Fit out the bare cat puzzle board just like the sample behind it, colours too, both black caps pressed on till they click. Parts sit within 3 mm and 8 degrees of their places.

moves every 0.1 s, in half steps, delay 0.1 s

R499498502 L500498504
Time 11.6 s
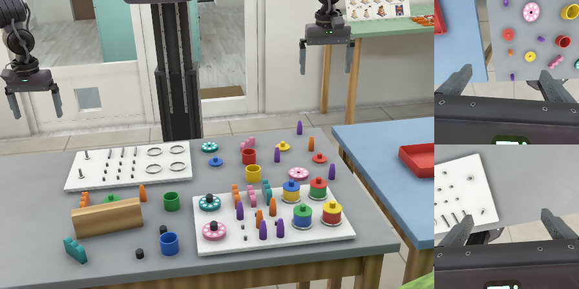C528 R371624532500600500400500504110e333525588 L572604540500600500400500504110e584507608

L490500513e501496503
R499500502 L473504526e500496507
L452510541498500499500e498486511
L439514555e500484516
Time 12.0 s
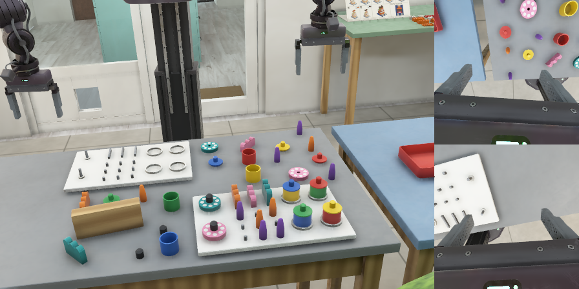C528 R371624532500600500400500504110e333525588 L568606543500600500400500504110e584507609

L431514561e499484513
L427518563
L429518564
L431518561
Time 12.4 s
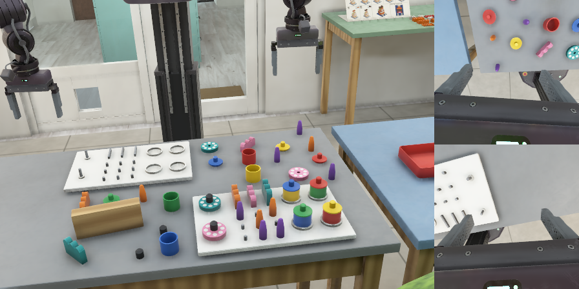C528 R371624532500600500400500504110e333526588 L552610556501600500400501503110e583503612

L440516550
L453512539
L473506526
hold
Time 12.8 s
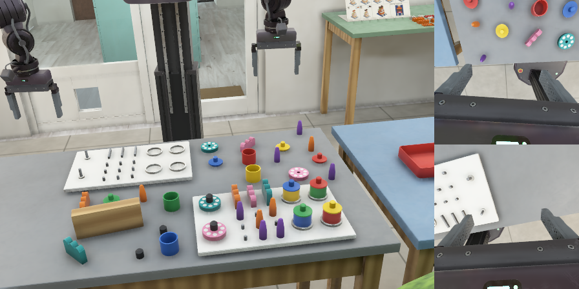C528 R371624532500600500400500504110e333526588 L540613565501600500400501504110e584505612

hold
L501498503
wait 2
L501498505
hold
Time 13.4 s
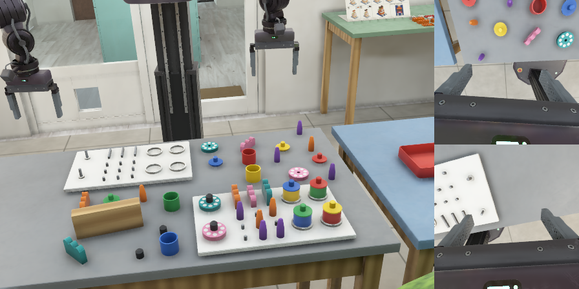C528 R371624532500600500400500504110e333526588 L540613566500600500400500504110e584506612

L501498505
hold
hold
B500500501
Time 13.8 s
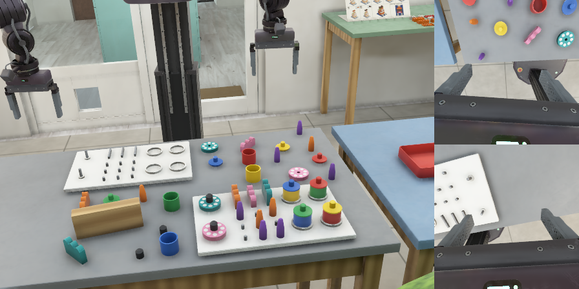C528 R371624532500600500400500504110e333526588 L540613566500600500400500504110e584505612

B502502509
B504506522
B506509536
B508512548
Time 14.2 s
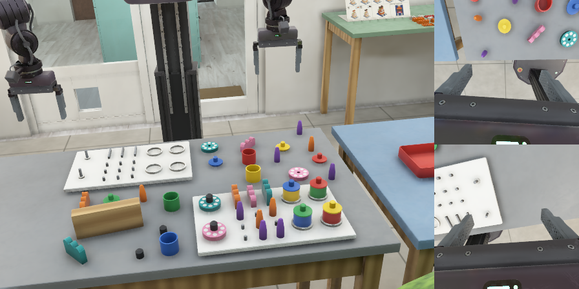C528 R377624528500600500400500499110e335526583 L544613569501600500400501499110e586505615

B510515558
B511518566
L502498504499500502500 B511519570
B511519572
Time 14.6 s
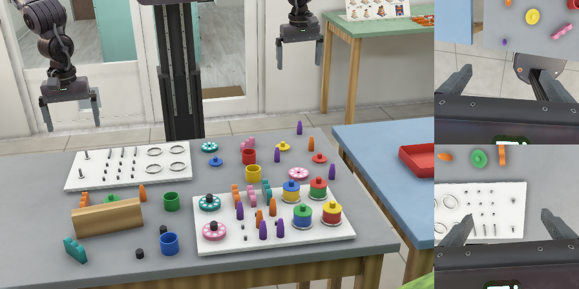C528 R407624510500600500402500481110e353526560 L563613582500600500402500481110e594505634

L500498504 B511518571
B511517567
L498498503 B510516559
B508513549
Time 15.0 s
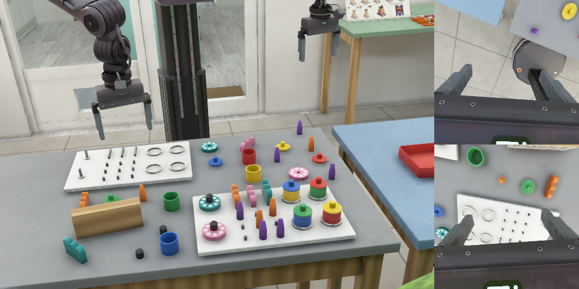C528 R443624499500600500408500460110e381525535 L581613602500600500408500460110e600504659

B506509537
B504506523
B502502509
hold
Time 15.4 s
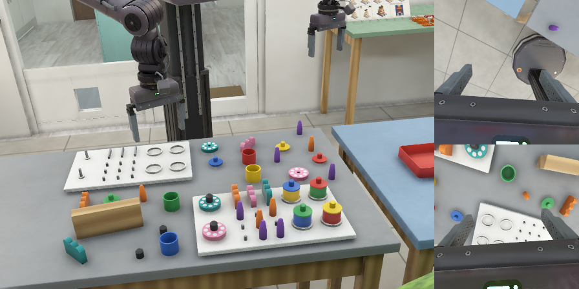C528 R461624496499600500413500452110e398525524 L588613612500600500412500452110e601504673

hold
hold
hold
hold
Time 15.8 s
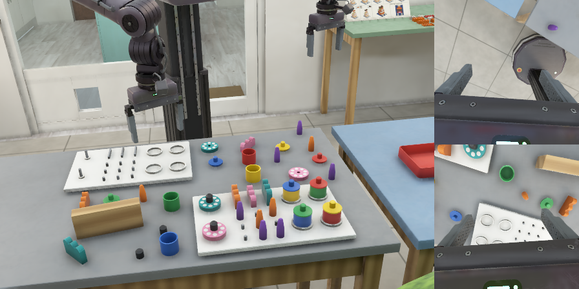C528 R460624496500600500412500452110e398526524 L587613611500600500412500452110e601504673

hold
hold
hold
R497500501
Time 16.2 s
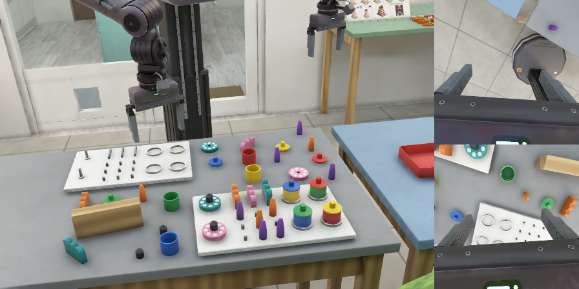C528 R460624496500600500412500452110e399526524 L588613612500600500412500452110e601504673

R499508502e504510498 L499508502e502516501
R499524502e504526498 L501524503e502532501
R499540502e504538498 L500540504e502548501
R499548502e507544497 L499548502e504558500
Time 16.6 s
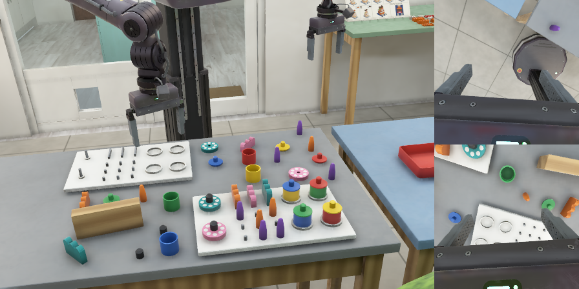C528 R460628496500600500412500452110e399528524 L588617612500600500412500452110e601507673

R499542502e504540498 L497544501e503552499
R499538502e504540498 L498538503e500546500
R499538502e503542499 L498538503e499544502
R498532503e501542498 L498532503e500538500
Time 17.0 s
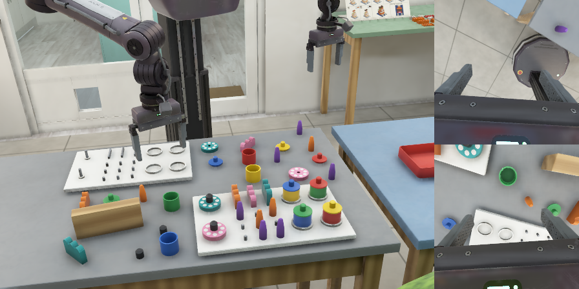C528 R460638496500600500412500452110e399537523 L588627612500600500412500452110e602517673

R499518502e500530500 L498518503e498526499
R499506502
hold
hold
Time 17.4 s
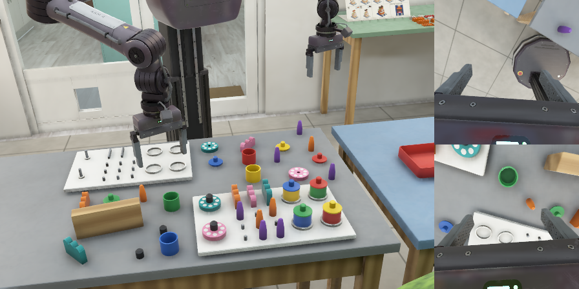C528 R460641496500600500412500452110e398543524 L587630612500600500412500452110e601522673

hold
hold
R522502518500492500487
R548506536500484500468 L499500502
R571508552500478500500
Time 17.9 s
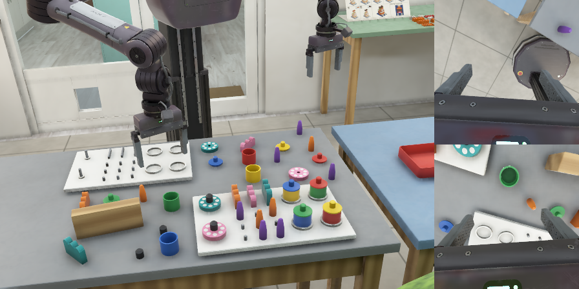C528 R462642497500600500414500450110e400544523 L587630612500600500412500452110e601522673

R584510562500472500460
R587512564500466500463e575510473
R585514565500464500500e580510476
R584512562498464499500e581514481
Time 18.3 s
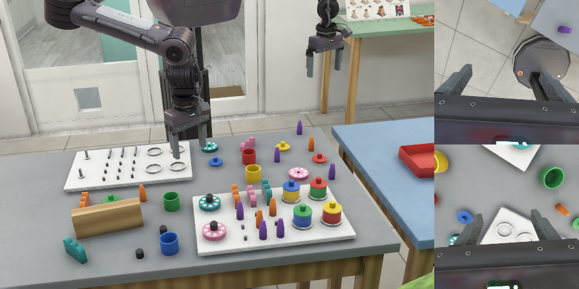C528 R480644509500600500426500433070e413546518 L588631612500600500412500452110e601522673

R583516564500464500500e587520487
R584516562501464498500e593518493
R584518562501464498500e596518499
R582522561500466500500e596520506
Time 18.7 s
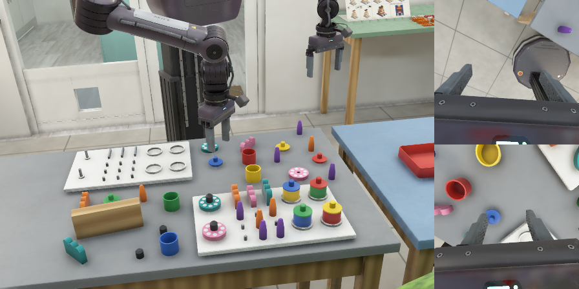C528 R499648523500600500447500415062e432550515 L588631612500600500412500452110e601522673

R579526559498470499500e592522513
R561530546499476497500
R538530530501484498500
R515518514
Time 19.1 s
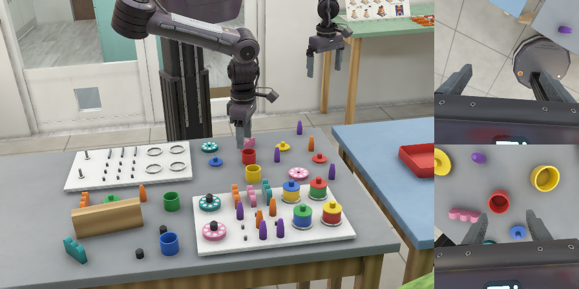C528 R516654535500600500468500405062e451555517 L588631612500600500412500452110e601522673

hold
R497498501
hold
hold
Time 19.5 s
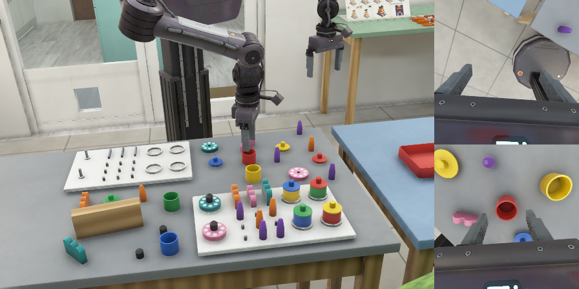C528 R518656537500600500471500404062e454556518 L588631612500600500412500452110e601522673

hold
R497498501
hold
hold
R495524501
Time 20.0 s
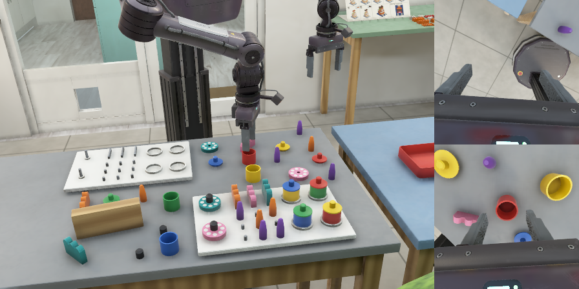C528 R518656537500600500471500404062e454556518 L588631612500600500412500452110e601522673

R495548501500498500500
R495552501
R497544501
R497526501498500499500
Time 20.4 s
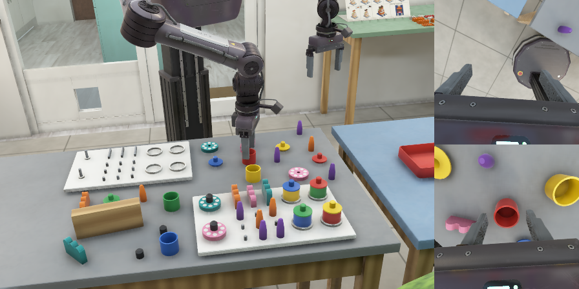C528 R518664537500600500472500404062e454560519 L588631612500600500412500452110e601522673

hold
hold
R497498501500500500460
R497498501500500500460
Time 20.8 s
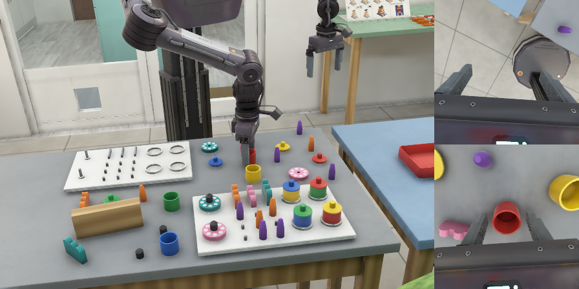C528 R518668537500600500472500404062e455562520 L588631612500600500412500452110e601522673

R497498501500500500460
R497498501500500500460
R497498501500500500460
R498500499500500500490
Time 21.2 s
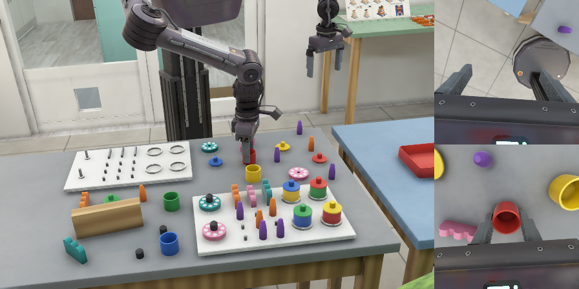C528 R518668537500600500472500404041e455562520 L588631612500600500412500452110e601522673

R499500502500500500490
R499498502500500500490
hold
hold
hold
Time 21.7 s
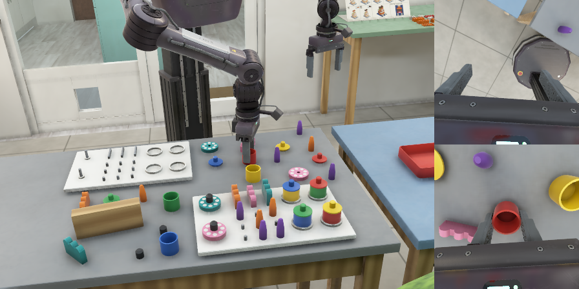C528 R518668537500600500472500404041e455562520 L588631612500600500412500452110e601522673

hold
R495472501e497482493
R491442499e488466486
R471424494e464458478
R444420492e440456476
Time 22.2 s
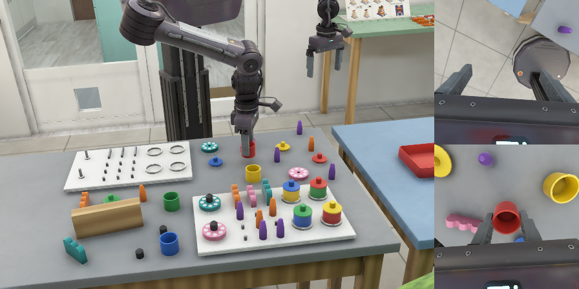C528 R517659537500600500472500404041e454558519 L588631612500600500412500452110e601522673

R418436486e419460479
R401458483e403466486
R392478482
R389492483500500500500
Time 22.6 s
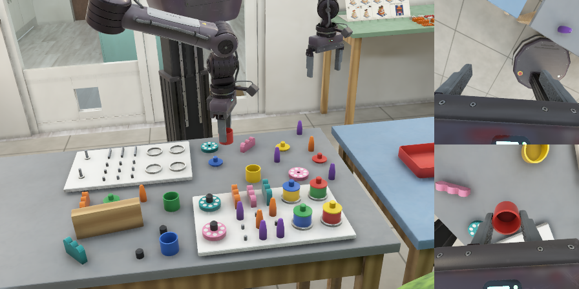C528 R498647533500600500472500404041e436550514 L588631612500600500412500452110e601522673

R387504482
R390512481
R400530484
R413548485e431502529
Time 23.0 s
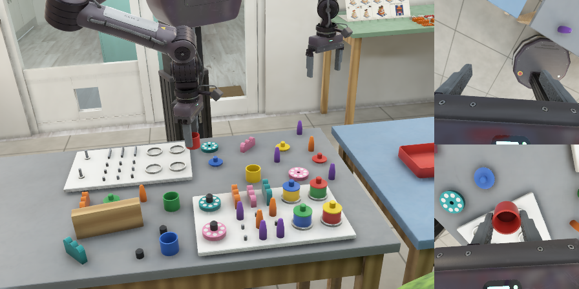C528 R474649529500600500472500404041e411547518 L588631612500600500412500452110e601522673

R445556490e469510516
R479552497e498516503
R496530500
hold
